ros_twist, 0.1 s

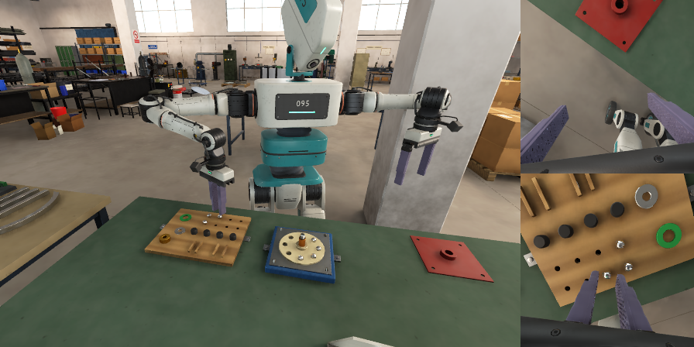R 306 -322 42, 0 0 -100, -75 -66 0, 28. L 360 340 167, 0 0 -100, 43 -91 0, 128. Base. Camera 1061 -262 539, -90 10 -43, 11 99 1

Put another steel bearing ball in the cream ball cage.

right_twist: {linear: {x: 0.000, y: -0.001, z: -0.073}, angular: {x: 0.00, y: 0.00, z: 0.00}}
right_gripper: {position: 0.028}
left_twist: {linear: {x: 0.000, y: 0.000, z: 0.000}, angular: {x: 0.00, y: 0.00, z: 0.00}}
left_gripper: {position: 0.128}
cmd_vel: {linear: {x: 0.000, y: 0.000}, angular: {z: 0.00}}
